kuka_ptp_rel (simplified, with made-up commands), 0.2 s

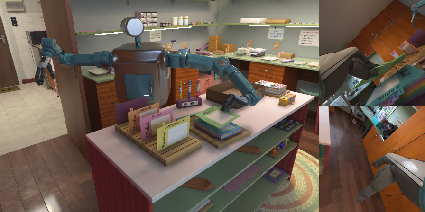R joints -36 83 80 113 87 -85 16, 432 -477 1049, 0 0 -100, 100 0 0, 96, tips 15 -12 123, 21 106 124, 4 106 125. L joints 86 82 -117 51 33 91 56, 457 536 919, 56 -62 -55, -36 41 -84, 0, tips 15 -38 124, 21 -50 125, 5 -53 124. Torso joints 214. Base. Camera 1562 395 1385, -91 -17 -38, -17 99 -3

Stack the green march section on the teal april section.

L: PTP_REL {A1 0.65, A2 1.74, A3 0.35, A4 3.19, A5 -0.44, A6 -2.63, A7 -0.60}
